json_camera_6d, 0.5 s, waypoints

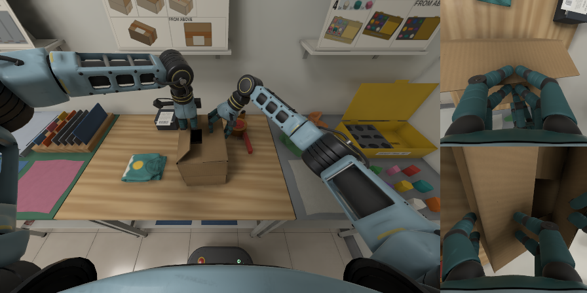R -29 -77 621, -58 54 61, -81 -31 -50, 57, tips 18 -66 130, 19 7 130, -19 10 131, -19 -70 130. L -110 -83 549, -3 44 90, -8 -89 44, 2, tips 18 10 131, 19 -8 130, -19 -10 131, -19 10 131. Base. Head 0 52. Camera 640, 0 -62 -78
{"right": {"position": [-0.029, -0.077, 0.621], "rotation": [0.086, 0.782, -0.617, -0.808, -0.308, -0.503], "gripper": 0.057, "thumb": [0.018, -0.066, 0.130], "index": [0.019, 0.007, 0.130], "middle": [-0.019, 0.010, 0.131], "ring": [-0.019, -0.070, 0.130]}, "left": {"position": [-0.110, -0.083, 0.549], "rotation": [-0.996, 0.064, -0.061, -0.084, -0.894, 0.440], "gripper": 0.002, "thumb": [0.018, 0.010, 0.131], "index": [0.019, -0.008, 0.130], "middle": [-0.019, -0.010, 0.131], "ring": [-0.019, 0.010, 0.131]}, "base": [0.000, 0.000, 0.000], "head": [0.001, 0.900]}

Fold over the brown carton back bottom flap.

{"right": {"position": [-0.031, -0.076, 0.624], "rotation": [0.084, 0.784, -0.615, -0.807, -0.309, -0.504], "gripper": 0.057, "thumb": [0.018, -0.063, 0.131], "index": [0.019, 0.009, 0.131], "middle": [-0.019, 0.010, 0.131], "ring": [-0.019, -0.070, 0.130]}, "left": {"position": [-0.101, -0.074, 0.549], "rotation": [-0.996, 0.069, -0.054, -0.086, -0.893, 0.441], "gripper": 0.007, "thumb": [0.019, 0.010, 0.131], "index": [0.019, -0.014, 0.132], "middle": [-0.019, -0.009, 0.131], "ring": [-0.019, 0.010, 0.132]}, "base": [0.000, 0.000, 0.000], "head": [0.001, 0.900]}
